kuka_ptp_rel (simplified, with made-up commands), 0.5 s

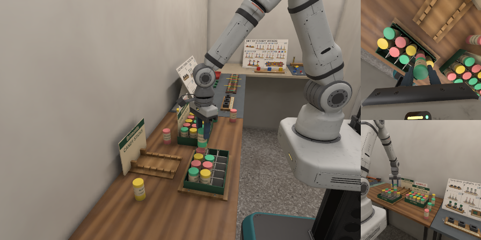R joints -12 22 121 0 37 -27, 488 88 148, 0 0 -100, 62 -78 0, 35. Torso joints 539. Base. Camera 441 801 569, 16 -88 -45, -99 -16 -4

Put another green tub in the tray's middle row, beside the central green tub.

PTP_REL {A1 -2.05, A2 -2.28, A3 5.16, A4 0.00, A5 -2.90, A6 2.04}
GRIP(28.7)
